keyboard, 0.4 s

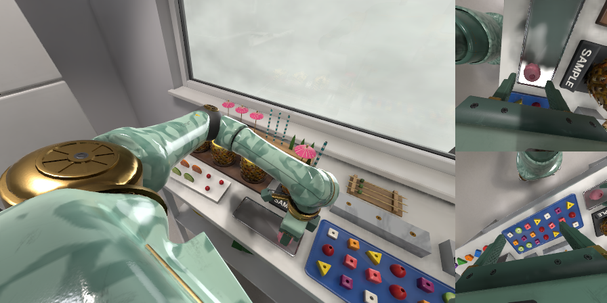R 352 316 -15, 0 100 1, -62 -1 78, 110. L 175 502 214, 1 100 0, 58 0 81, 60. Base. Head 52 42. Camera 568, 0 68 74, 100 0 0

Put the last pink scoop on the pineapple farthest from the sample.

L> a1 f16 w3
